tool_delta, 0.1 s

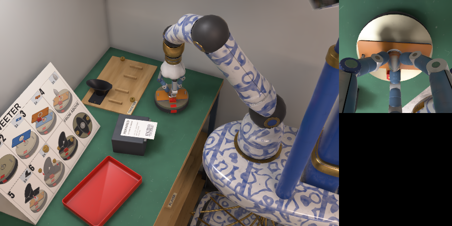R 25 1062 1086, 0 100 -1, 93 0 -36, 19, tips 0 -19 147, 14 8 146, -15 8 146. Base. Camera 1946, 1 74 67, 100 -1 0

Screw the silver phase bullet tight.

R501500500500500441503t500499500i501500500m499501500 B500500500
